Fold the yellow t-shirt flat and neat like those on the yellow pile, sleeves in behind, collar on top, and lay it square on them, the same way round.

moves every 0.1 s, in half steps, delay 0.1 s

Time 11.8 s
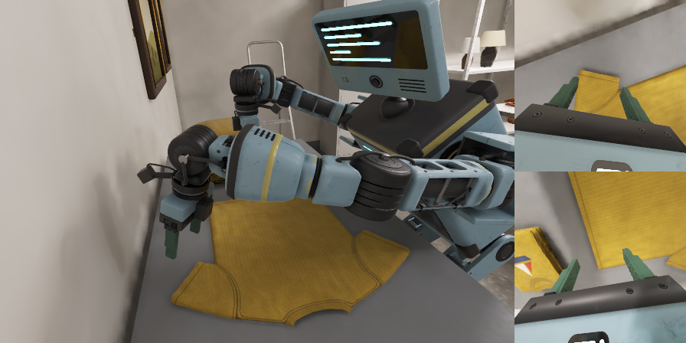C524 R484584455498600499520500402073e518547522 L457596368473596509532500595069e546559359

R445542490499500502494 L494524502497498497493
R449542490 L494524500
R453540491499498502494 L494524502499500496493
R458538492 L496522499
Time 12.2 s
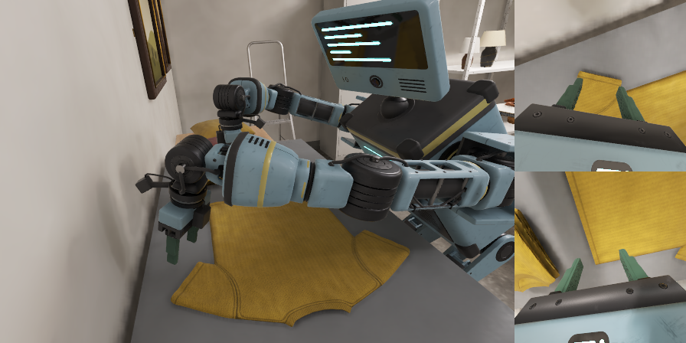C524 R474592453497600499521500402061e516552517 L456601369475597508531500595056e545562362

R462538493501500504494e495514478 L496522501499498496500
R467538493501500504500e497514482 L498524499
R470536492e497516482 L498524499499500498500
R471538494 L496522499
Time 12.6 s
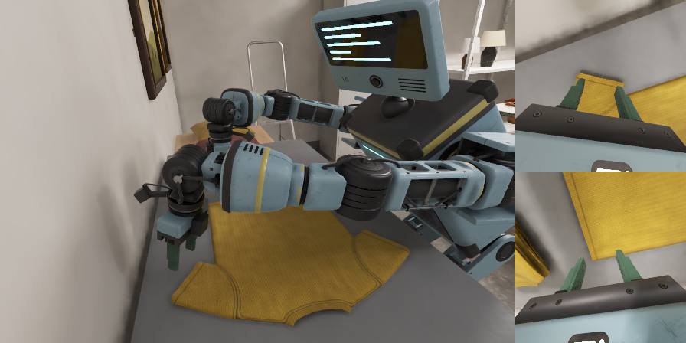C524 R467600452495600499522500402055e515556512 L455606369477597507530500595055e543564365

R475536495 L496522501499500498497
R478534496 L496522501
R478532496498500501497 L498524501
R479534494 L498524501
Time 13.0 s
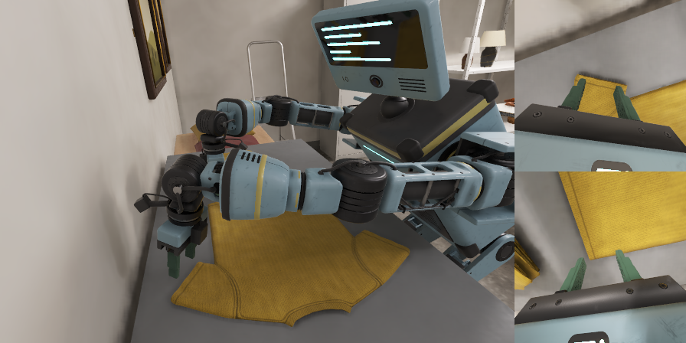C524 R461608451495600499522500402055e514560508 L454611369478597507530500595052e542566367

R480532496 L498522499499500498500
R484532496 L498522499
R487530498 L498524501499500498497
R489530499 L499524498499500498500
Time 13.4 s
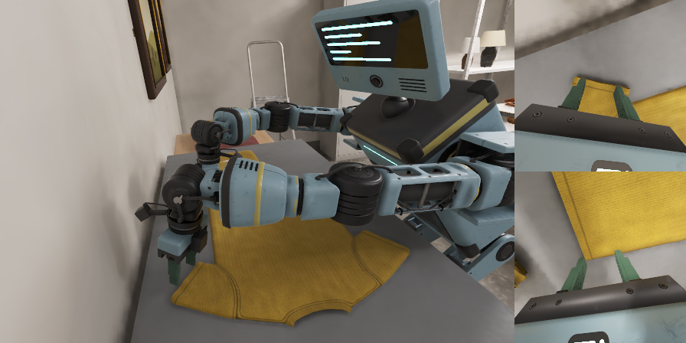C524 R457615450495600498522500402052e514564505 L454616369479598507530500595052e542569369

R493526498 L500520500
R498516499500500500497 L499512502
L500504500
R500500500 L500500500
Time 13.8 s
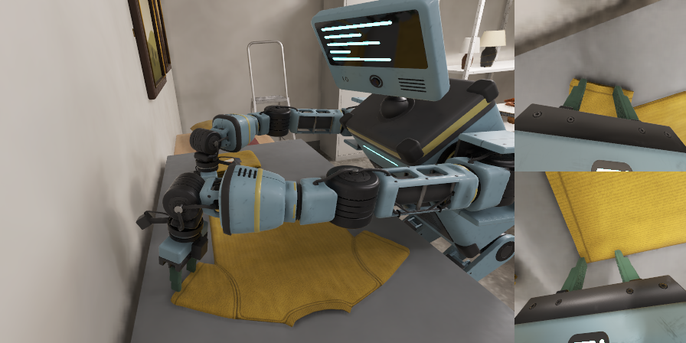C524 R456620450495600499521500402049e514566504 L454619369480598506530500595049e541570370

hold
hold
hold
R500508500 L500508500
R500514500 L500514500
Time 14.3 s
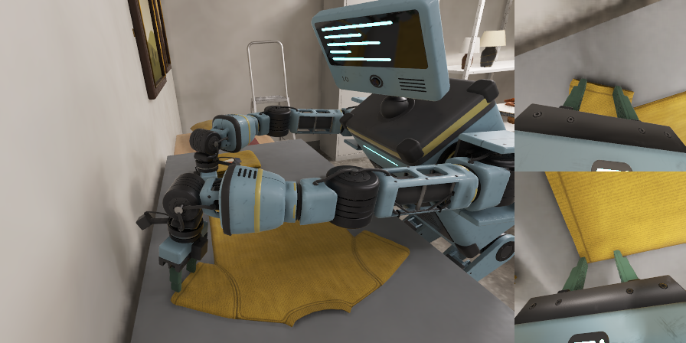C524 R456619450495600499521500402049e514566504 L454619369480598506530500595049e541571370

R500512500 L500512500
hold
hold
hold
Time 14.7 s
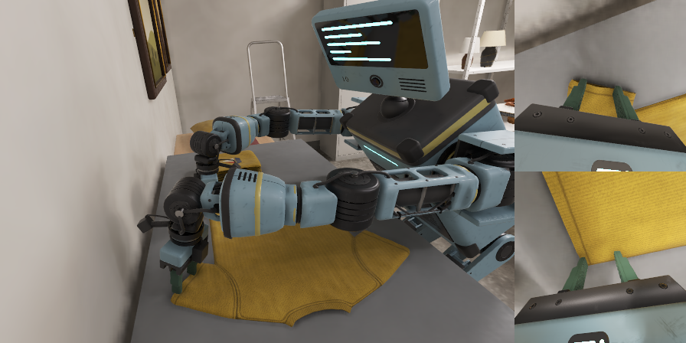C524 R456621450495600499521500402049e513567504 L454621369480598506530500595049e541571369

hold
R500504500 L500504500
R500506500 L500506500
R500506500
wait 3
R500506500500500500495 L500504500500500500495
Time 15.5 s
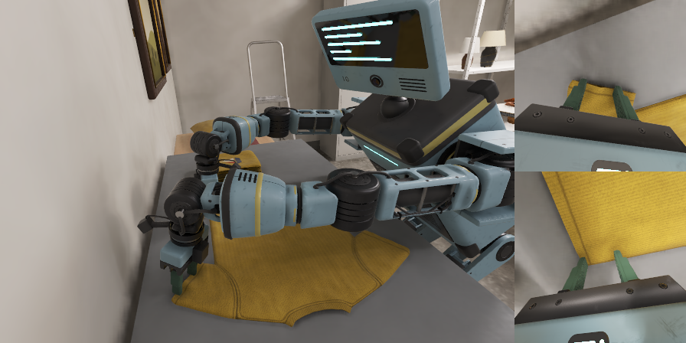C524 R456621450495600499522500402049e513567504 L454621369480598507530500595049e541572369

R499506498
hold
hold
R500506500498500501495 L498504499499500498495
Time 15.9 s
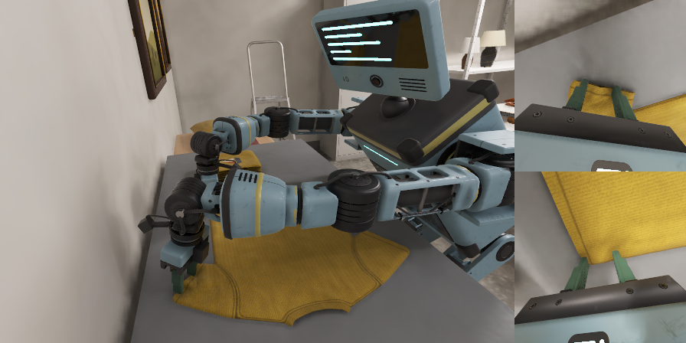C524 R456621450495600499522501402044e513567504 L454621369480598507530500595044e542572368

R499506498
hold
L499504498
R499506498499500498495 L499504498500500500495
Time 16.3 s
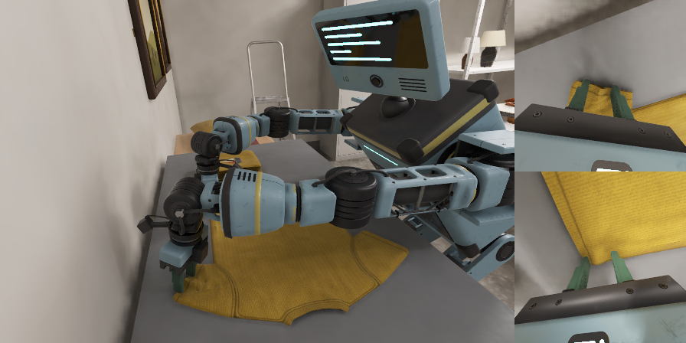C524 R456621450494600499522500402034e513567504 L454621369480598507530500595034e541572371

hold
hold
R499506498
R499506498500500500495 L499504498500500500495
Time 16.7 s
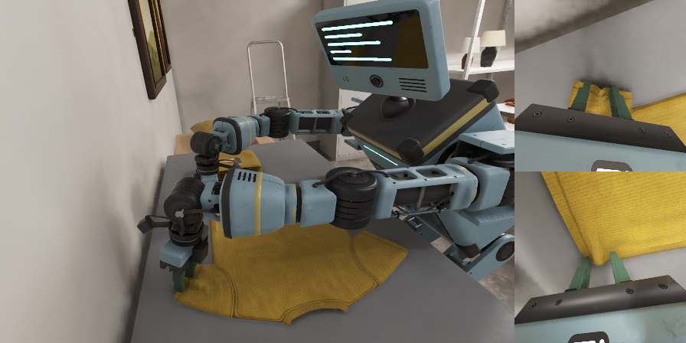C524 R456621450495600499521500402034e514567504 L454621369480598507530500595034e541572371

hold
R499506498
R499506498498500501494 L498504501500500500495
hold
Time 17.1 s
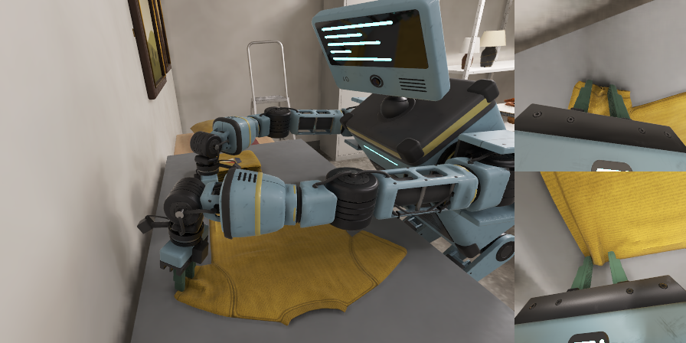C524 R456621449495600499522500402024e514567504 L454621369480598507530500595024e541572370

R499506498
hold
R499506498500500500496 L499504498500500500495
hold
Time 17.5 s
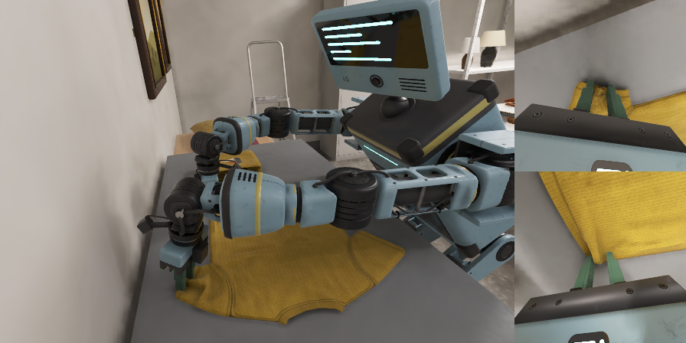C524 R456621449494600499522500402020e514567504 L454621369480598507530500595019e541572370

R499506498
hold
R499506498499500498493 L500506500498500501493
hold
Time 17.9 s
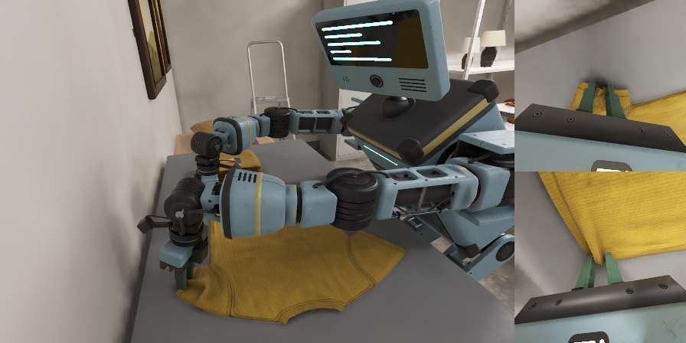C524 R456621449495600499522500402013e514567503 L454621369480598506530500595012e541572369

hold
hold
R500506500500500500493 L499506498499500498494
R500506500500500500494 L499506498499500498494
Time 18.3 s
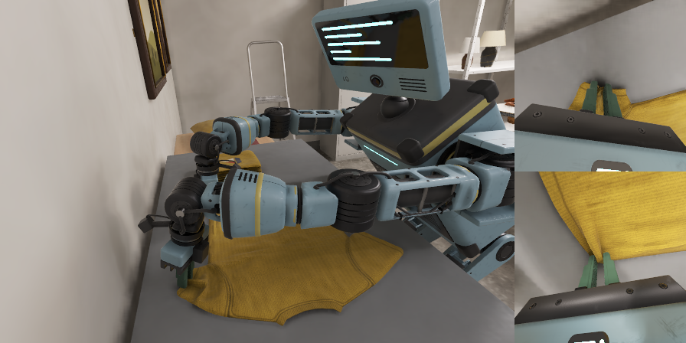C524 R456621449495600499522500402005e514567503 L454621369480598506530500595005e541572369

R498506501500500500495
hold
hold
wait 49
R500498500499500502500 L502492499501498502500
